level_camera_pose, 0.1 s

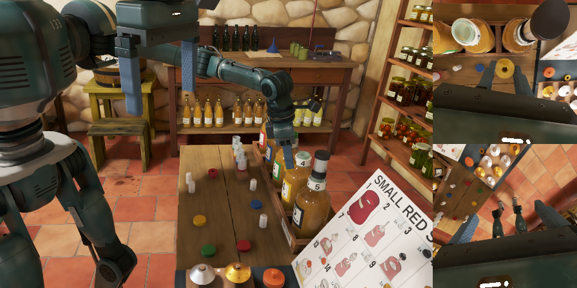R -70 147 447, 0 100 0, -51 0 -86, 110. L 206 427 760, 26 96 -4, -15 0 -99, 34. Base. Camera 655, 1 45 89, 100 -3 0
R483537362500600500449500414110 L551607440526596496485500401034 B500500500

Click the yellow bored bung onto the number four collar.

L556601449526596497488500401025
